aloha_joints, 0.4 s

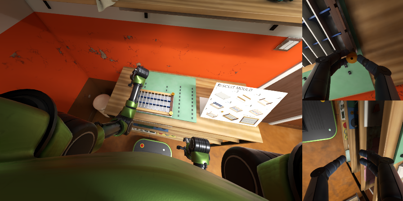R joints 0 -48 140 0 -109 0, 189 -221 831, 38 0 -93, 93 0 38, 31, tips 0 -25 145, 12 23 147, -12 23 146. L joints -9 15 99 -38 -97 -119, 567 216 896, 0 0 -100, 45 89 0, 17, tips 0 18 145, 12 -16 147, -12 -17 146. Torso joints 628. Base. Camera 94 11 1614, 45 8 -89, 18 -98 0
[-0.149, 0.253, 1.733, -0.665, -1.692, -2.076, 0.14, 0.000, 0.018, 0.145, 0.012, -0.016, 0.147, -0.012, -0.017, 0.146, -0.005, -0.841, 2.442, -0.001, -1.910, 0.005, 0.25, 0.000, -0.025, 0.145, 0.012, 0.023, 0.147, -0.012, 0.023, 0.146, 0.628, 0.000, 0.000, 0.000]

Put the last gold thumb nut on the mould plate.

[-0.150, 0.247, 1.715, -0.663, -1.673, -2.061, 0.02, 0.000, 0.007, 0.141, 0.012, -0.007, 0.144, -0.012, -0.008, 0.143, -0.005, -0.841, 2.442, -0.001, -1.910, 0.005, 0.25, 0.000, -0.025, 0.145, 0.012, 0.024, 0.147, -0.012, 0.024, 0.147, 0.628, 0.000, 0.000, 0.000]
